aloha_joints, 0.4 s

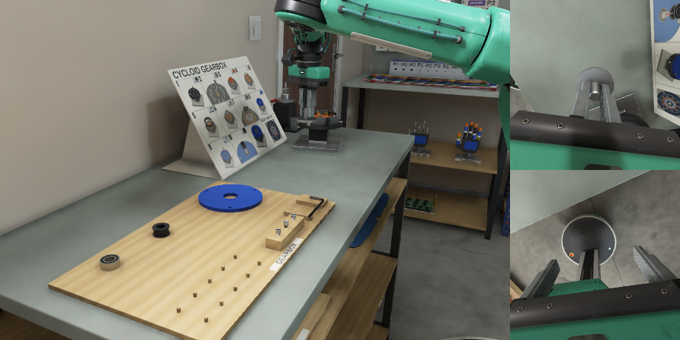R joints 142 42 -100 125 -44 89 -100, 347 -139 377, 0 1 -100, 0 -100 -1, 110. L joints 107 27 -109 93 -76 79 -41, 611 106 146, -1 1 -100, 97 -23 -1, 15. Torso joints 618. Base. Camera -23 1126 403, 59 -74 -33, -78 -62 0
[1.860, 0.476, -1.899, 1.629, -1.322, 1.378, -0.718, 0.14, 2.485, 0.731, -1.744, 2.185, -0.765, 1.560, -1.749, 1.00, 0.618, 0.000, 0.000, 0.000]

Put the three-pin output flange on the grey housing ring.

[1.835, 0.239, -1.869, 1.387, -1.277, 1.394, -0.658, 0.00, 2.484, 0.732, -1.744, 2.187, -0.765, 1.559, -1.748, 1.00, 0.619, 0.000, 0.000, 0.000]
